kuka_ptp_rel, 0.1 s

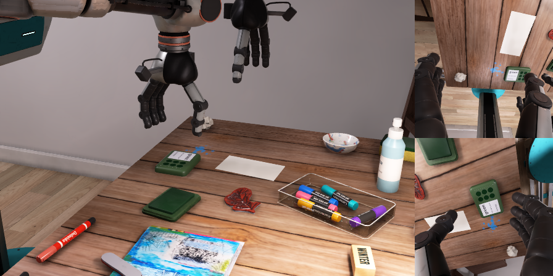R joints 97 19 -103 82 -82 80 75, 559 -56 853, -1 0 -100, -97 25 0, 85, tips 0 -53 145, 23 50 147, 0 50 147, -23 50 147. L joints 89 18 -76 60 -98 102 -49, 658 110 936, 0 0 -100, 0 -100 0, 126, tips 0 76 145, 23 -74 147, 0 -74 147, -23 -74 147. Torso joints 585. Camera 932 -915 1193, -31 88 -37, 94 34 1

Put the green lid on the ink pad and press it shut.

R: PTP_REL {A1 -1.20, A2 -0.78, A3 -0.31, A4 -0.38, A5 -1.14, A6 -1.20, A7 -3.00}
R: GRIP(85.6)
